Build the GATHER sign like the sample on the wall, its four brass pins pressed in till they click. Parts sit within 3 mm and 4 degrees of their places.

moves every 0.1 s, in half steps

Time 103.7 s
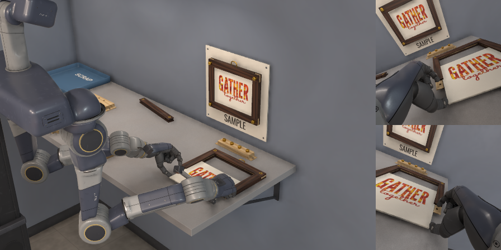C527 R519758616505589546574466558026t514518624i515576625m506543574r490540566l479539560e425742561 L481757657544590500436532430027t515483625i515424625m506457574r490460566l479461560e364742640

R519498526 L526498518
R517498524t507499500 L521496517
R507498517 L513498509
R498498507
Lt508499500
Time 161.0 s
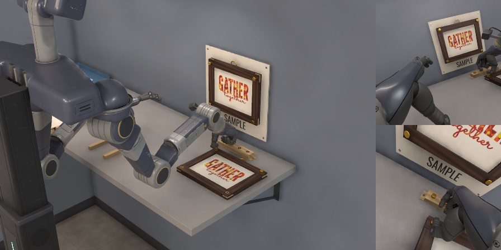C527 R524757696488598518574496567015t517526609i517568608m506544574r490540566l478540559e465729609 L456736717571571499441559445096t515536606i521371607m504370608r488369604l469375583e367742642

R490524494
R490538494t501494502
R490550494
R491550496
Rt500493504
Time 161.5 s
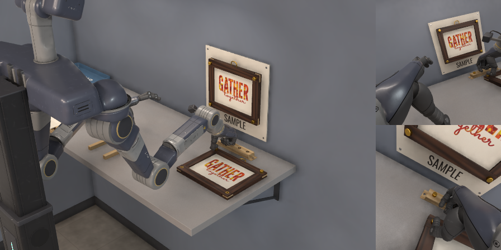C527 R523758696489598519574495567014t518527606i517568608m506544574r490540566l478540559e464729608 L455736717571570499441559445096t515536606i521371607m504370608r488369604l469375583e367741642

hold
hold
hold
R495520497
R499500498
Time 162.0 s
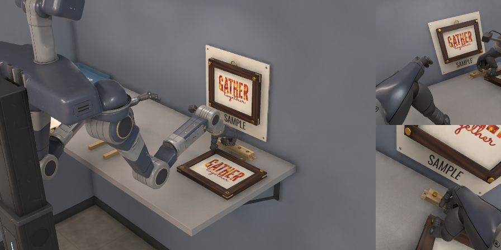C527 R523759696488598518574496567014t517526606i517568608m506544574r490540566l478540559e465729609 L455736717571570499441559445096t515536606i521371607m504370608r488369604l469375583e367742642

R500484500
R500470500
R509454502t499500500
R522454506500500500500t500505497
R546486519497500503500t500506496
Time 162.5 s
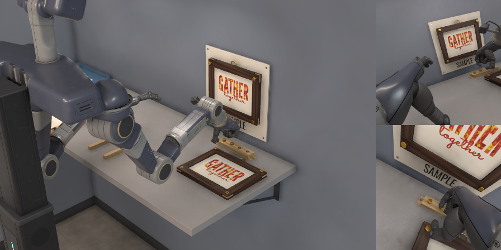C527 R526750697488598517574497568019t517522609i517568608m506544574r490540566l478540559e468726612 L455736717571571499441559445096t515536606i521371607m504370608r488369604l469375583e367742641

R563518527495500505500
R544520517
hold
R499498496
hold
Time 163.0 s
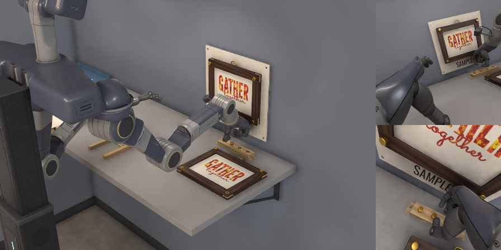C527 R535753701486598515574500568014t517526606i517568608m506544574r490540566l478540559e474719617 L456736717571571499441559445096t515536606i521371607m504370608r488369604l469375583e367742641

hold
hold
R500502500
R500502500
hold
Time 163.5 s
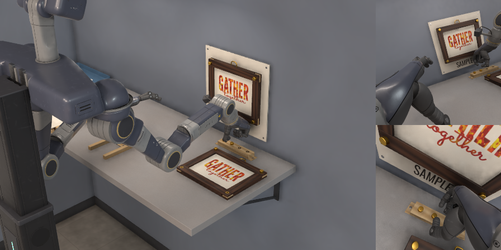C527 R535754701486598515574500568014t517526606i517568608m506544574r490540566l478540559e474719617 L455736717571571499441559445096t515536606i521371607m504370608r488369604l469375583e367742641

hold
R498510499
R497524497
R497528497500498500500
R499524498
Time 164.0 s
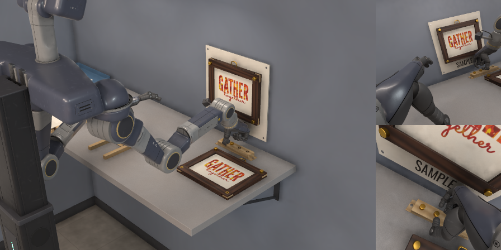C527 R535758701486598515573500568014t517526606i517568608m506544574r490540566l478540559e473720616 L455736717571571499441559445096t515536606i521371607m504370608r488369604l469375583e367742641

R499514498
R497508497
hold
R499500498
Rt500502500i500496500
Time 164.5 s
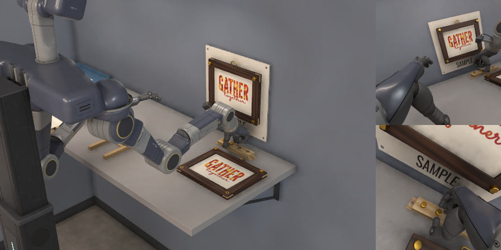C527 R535760701486598515573500568014t517526606i517568608m506544574r490540566l478540559e473720616 L455736717571571499441559445096t515536606i521371607m504370608r488369604l469375583e367742641

Ri500495500
Rt500503500
R498500499t500503500i500495500
Rt500503500i500495500
Rt500503500
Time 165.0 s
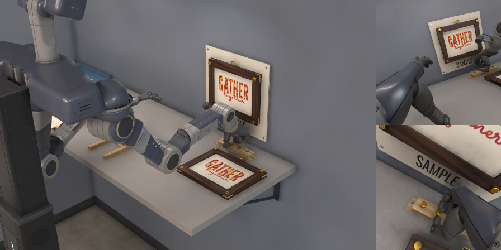C527 R535760701486598515573500568008t517530606i518562608m506544574r490540566l478540559e473720616 L455736717571571499441559445096t515536606i521371607m504370608r488369604l469375583e367742641

Rt500503500i500495500
Rt500503500i501495500
Rt500503500i500500499
Rt501502498i501497497m500500499
Rt501506496i501493495m500500497r500500497l501500498
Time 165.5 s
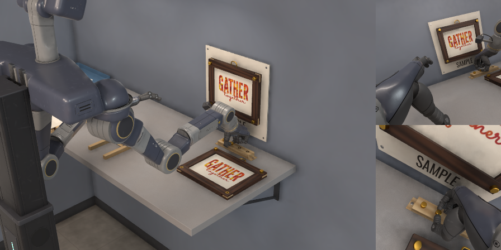C527 R535760701486598515573500568003t517533606i518559608m506544574r490540566l478540559e473720616 L455736717571571499441559445096t515536606i521371607m504370608r488369604l469375583e367742641

Rt501509495i502489494
Rm500500497l501500497
Rt500506498i501492497m500500497r500500497
Rt500503499i501494498m500500497l500500498
Rm500500497r500500497l500500498
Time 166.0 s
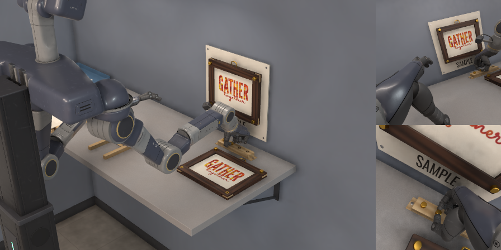C527 R535760701486598515573500568002t518534606i518558608m507544569r491540562l479540556e473720616 L455736717571571499441559445096t515536606i521371607m504370608r488369604l469375583e367742641

R499498498m500500497r500500497l500500498
R499492498m500500497l500501498
R497482497m500500497r500501497l500501498
R498474499
R497470495m500501497l500501498
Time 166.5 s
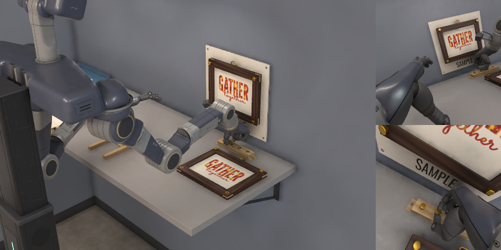C527 R535758701486598515573500568002t518534606i518558608m507544565r491541558l479541553e474720616 L455736717571571499441559445096t515536606i521371607m504370608r488369604l469375583e367742641

R496458478r499501499
R495452458
R494460431502500499500r499501499e483528476
R492472409t500505497i502493496r500501499
R489482399499500498500t500506497i502492496
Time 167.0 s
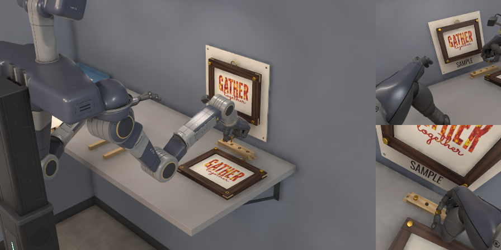C527 R534747687487598516573499568003t518534606i518558608m507545563r490542556l478541551e470726610 L455736717571571499441559445096t515536606i521371607m504370608r488369604l469375583e367742641

R489486399t500507497i502491495r500501499
R491490399500500500500t500508496i501490494
R491494397t500509495i501489493
R491498397500500500500t501509495
R491502397
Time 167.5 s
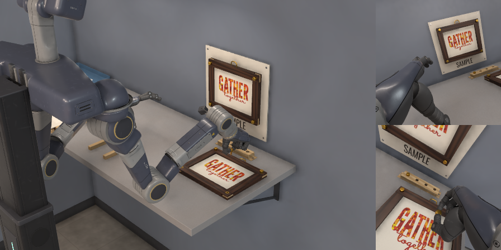C527 R532745662488598517574498568003t518534606i518558608m507545563r490543556l478541551e463735596 L455736717571571499441559445096t515536606i521371607m504370608r488369604l469375583e367742641

R489506397
R489510399500500500500
R490514401502500499500
R489516399
R489518399t500506497i502492495
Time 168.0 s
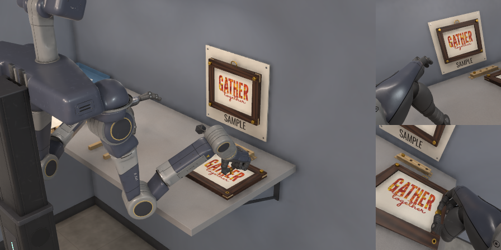C527 R529748631489598518574496567003t518534606i518558608m507545563r490543556l478541551e455740584 L455736717571571499441559445096t515536606i521371607m504370608r488369604l469375583e367742642

R490518409t499503499i501494497
R490518449
R493516488
R495508503t500503498
hold
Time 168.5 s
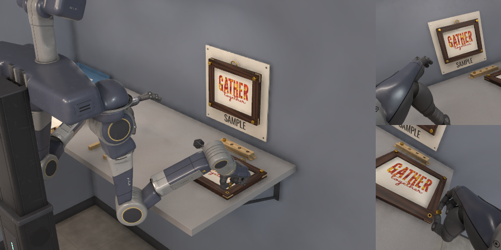C527 R527752619488598518574496568003t517533606i518558608m507545563r490543556l478541551e450742580 L455736717571571499441559445096t515536606i521371607m504370608r488369604l469375583e367742642

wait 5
R498498499
hold
R498498499
hold
hold
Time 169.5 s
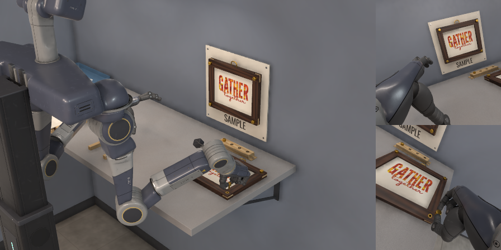C527 R527752620488598518574497568003t518534606i518558608m507545563r490543556l478541551e450742580 L455736717571571499441559445096t515536606i521371607m504370608r488369604l469375583e367742642

R493508506
R489518511
R492518508
R496514501
R498512499501500498500
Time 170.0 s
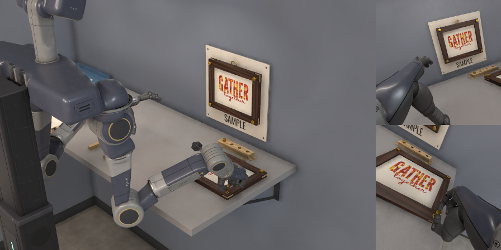C527 R526756621489598518574496568003t518534606i518558608m507545563r490543556l478541551e447742578 L455736717571571499441559445096t515536606i521371607m504370608r488369604l469375583e367742642

R498510499
R499508498500500500500
R499506498
hold
R498502499
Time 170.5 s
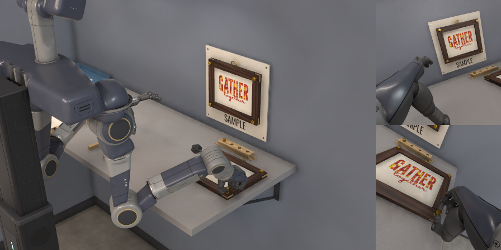C527 R526758621489598518574496568003t518534606i518558608m507545563r490543556l478541551e446742578 L455736717571571499441559445096t515536606i521371607m504370608r488369604l469375583e367742642

Rt500504498i502493496
Rt500505498i502492496
Rt500507497i502491495
R498500501t500508496i501490494
R499502502t500509496i501489493
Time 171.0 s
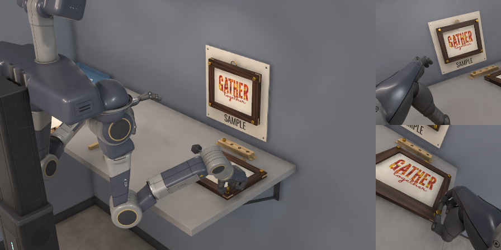C527 R526758621489598518574496568003t518534606i518558608m507545563r490543556l478541551e446742578 L455736717571571499441559445096t515536606i521371607m504370608r488369604l469375583e367742642

R498504501
R498506501
R500508500
R499510498
R499510498
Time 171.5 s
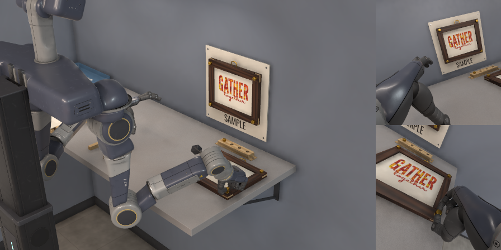C527 R526759621489598518574496568003t518534606i518558608m507545563r490543556l478541551e446742577 L455736717571571499441559445096t515536606i521371607m504370608r488369604l469375583e367742642

Rt501507497i502491495
R498504501t500502499i500497499
Rt500499500i500501500
Rt500498500i500502500
Rt500496501i500503500
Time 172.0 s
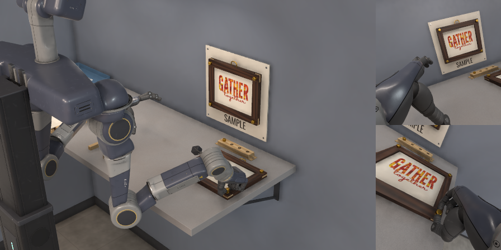C527 R526760622489598518574496568005t518532606i518560608m507545563r490543556l478541551e446742577 L455736717571571499441559445096t515536606i521371607m504370608r488369604l469375583e367742642

Rt500495501i500504500
Rt499493500i499508500m500499505r500500503l500500503
Rt500496500m500499506r500499504l500499503
Rm500500507r500498507l501498506
Rm500500506r500499504
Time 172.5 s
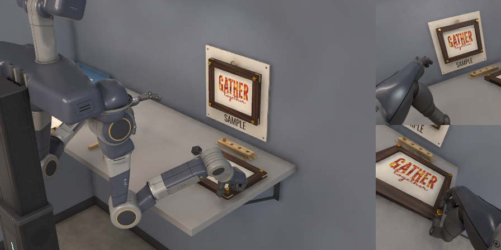C527 R526760622489598518574496568015t518526607i517568608m507544569r490541561l479540556e445742577 L455736717571571499441559445096t515536606i521371607m504370608r488369604l469375583e367742642

Rt500501500m500500505r500501504l500500503
Rm500499504r500500502l500500502
R499494498r500500502l500500502
R498476499
R500460500r500499501
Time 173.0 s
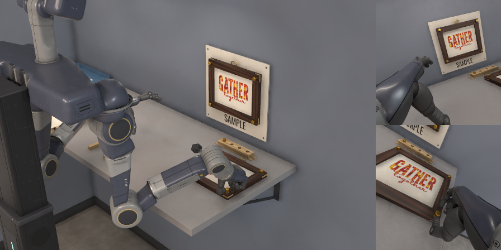C527 R526756622489598518574496568014t518527607i517568608m507543574r490541565l478540559e446742578 L455736717571571499441559445096t515536606i521371607m504370608r488369604l469375583e367742642

R511470511r500499501
R520492521
R515510517r500500501
R503520505r500500501
R496526499
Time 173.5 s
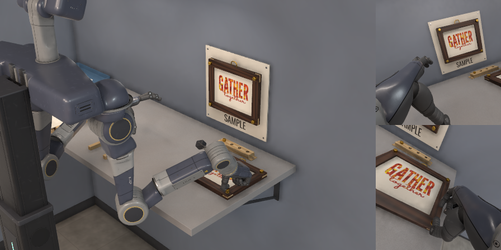C527 R529757625489598518574496568013t518527606i517568608m507543574r490540566l479540559e450741580 L456736717571571499441559445096t515536606i521371607m504370608r488369604l469375583e367742642

R495526497
R493532498
R496538499t500498503
R496536501t499497504
Rt499496505
hold
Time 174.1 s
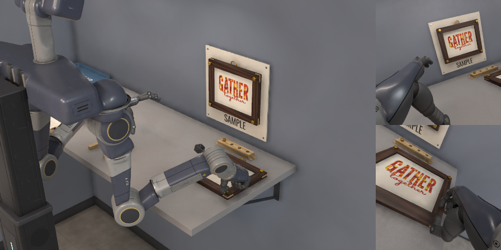C527 R528760625490598518574495567011t518529602i517568608m507543574r490540566l479540559e448742579 L455736717571570499441559445096t515536606i521371607m504370608r488369604l469375583e367742642

Rt499494506
R498524501t499494507
R500512500t499493508
R502496501t498493508
R505482503t498493507
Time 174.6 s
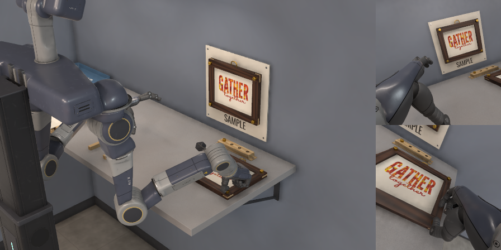C527 R529758625488598517574497568015t517525608i517568608m507543574r490540566l479540559e450742580 L455737717571571499441559445096t515536606i521371607m504370608r488369604l469375583e367742642

R503468503t499494505
R499450511503500497500t500499501
R494442524505500495500t501504497
R494454553511500487500t501505496
R494474578519500478500t501504496
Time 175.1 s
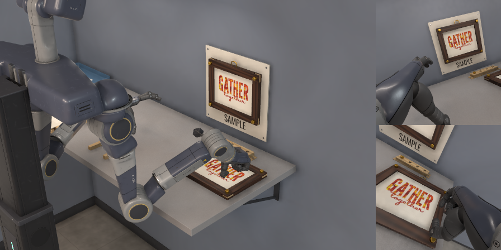C527 R529746635496597524573487567015t517525608i517568608m507543574r490540566l479540559e453741583 L455736717571571499441559445096t515536606i521371607m504370608r488369604l469375583e367742642

R494486593520500476500
R494490599520500480500
R495496603519500485500
R496500602514500490500
R497502604508500498500
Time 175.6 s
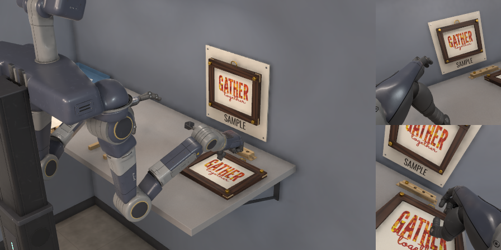C527 R529745663509592538570467564014t517526606i517568608m507543574r490540566l479540559e451741583 L455736717571571499441559445096t515536606i521371607m504370608r488369604l469375583e367742642

R499506606503498505500
R499510606496498509500
R501514603491500513500
R501518603486500516500
R500520601478500518500e542442596
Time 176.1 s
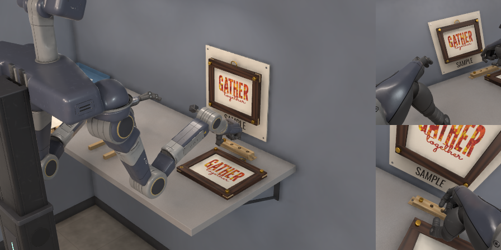C527 R528749693497595530572481567014t517526606i517568608m507543574r490540566l479540559e462734602 L455736717571571499441559445096t515536606i521371607m504370608r488369604l469375583e367742642

R501520595476502519500
R501520589476502519500
R500514560483500513500
R498504523493500504500
hold
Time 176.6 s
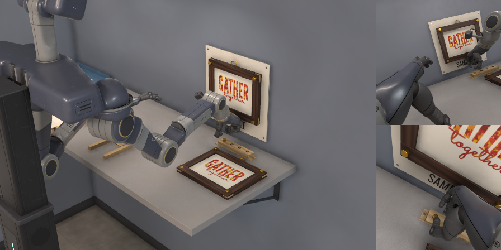C527 R528753709486598515573500568014t517526606i517568608m507543574r490540566l479540559e471717621 L455736717571571499441559445096t515536606i521371607m504370608r488369604l469375583e367742641

hold
R500498494500500500500
hold
R501502498
R501516498
